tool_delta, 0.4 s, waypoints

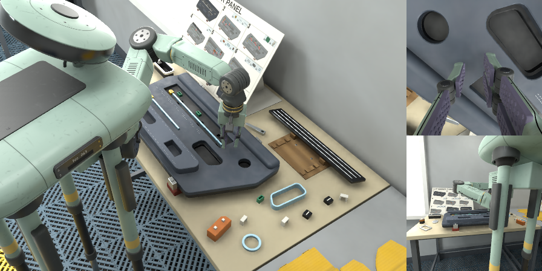R 92 986 1004, -1 100 1, -98 -1 17, 24. Base. Camera 1903, 0 69 72, 100 0 0

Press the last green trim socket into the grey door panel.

R613412500500500554500 B500500500
